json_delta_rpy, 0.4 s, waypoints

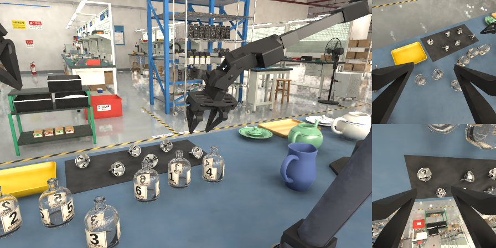R 390 -137 105, 45 12 -89, -2 99 12, 56. L 348 289 261, 49 -46 -74, -62 -78 7, 66. Camera -109 265 318, 78 -55 -30, -58 -82 1

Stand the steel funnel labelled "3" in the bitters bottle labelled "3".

{"right": {"position": {"x": 12.1, "y": 4.2, "z": -28.7}, "rotation": {"roll": -6.9, "pitch": -0.5, "yaw": 7.8}}, "left": {"position": {"x": 0.1, "y": 0.0, "z": 0.1}}}
